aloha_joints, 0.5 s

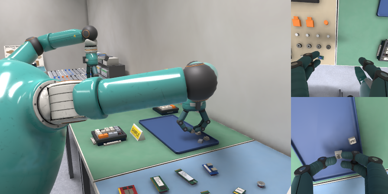R joints 110 83 -78 96 99 -85 75, 545 -325 33, -1 0 -100, 80 -60 -1, 8, tips 0 -15 129, 12 12 131, -12 10 130. L joints 129 75 -73 109 -69 99 -49, 473 186 171, 0 0 -100, -41 -91 0, 97, tips 0 58 145, 12 -57 146, -12 -57 147. Torso joints 343. Base. Camera -238 -799 417, 71 65 -26, 67 -74 -3
[2.258, 1.305, -1.275, 1.894, -1.203, 1.721, -0.860, 0.77, 0.000, 0.058, 0.145, 0.012, -0.057, 0.146, -0.012, -0.057, 0.147, 1.917, 1.442, -1.355, 1.669, 1.723, -1.492, 1.306, 0.07, 0.000, -0.015, 0.129, 0.012, 0.012, 0.131, -0.012, 0.010, 0.130, 0.343, 0.000, 0.000, 0.000]

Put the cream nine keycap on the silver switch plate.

[2.259, 1.305, -1.274, 1.893, -1.203, 1.721, -0.860, 0.78, 0.000, 0.058, 0.146, 0.012, -0.057, 0.146, -0.012, -0.057, 0.147, 1.954, 1.386, -1.261, 2.042, 1.741, -1.547, 0.995, 0.00, 0.000, -0.013, 0.128, 0.012, 0.008, 0.129, -0.012, 0.008, 0.129, 0.343, 0.000, 0.000, 0.000]
